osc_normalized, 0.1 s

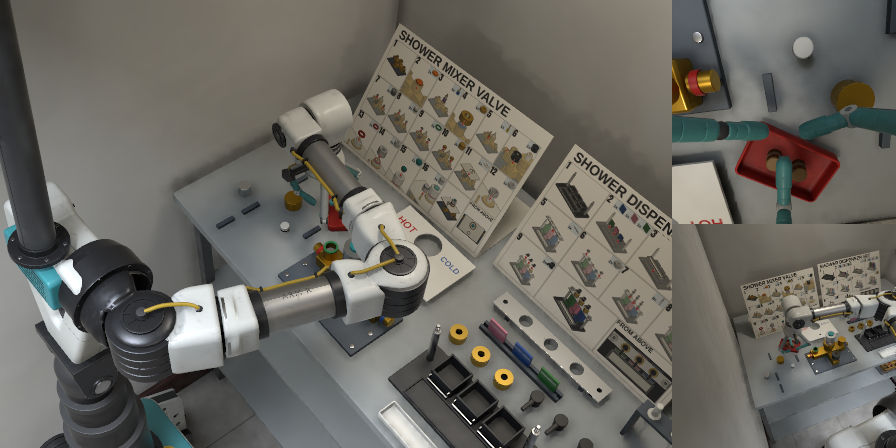R 560 -24 27, 1 0 -100, 65 76 1, 31, tips 0 -22 167, 19 11 167, -19 11 167. Camera -202 -833 1417, 43 44 -79, 75 -66 4

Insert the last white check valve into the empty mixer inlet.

[-0.100, 0.048, -0.029, 0.000, 0.000, 0.000, 0.65, 0.000, 0.000, 0.000, 0.000, 0.000, 0.000, 0.000, 0.000, 0.000]
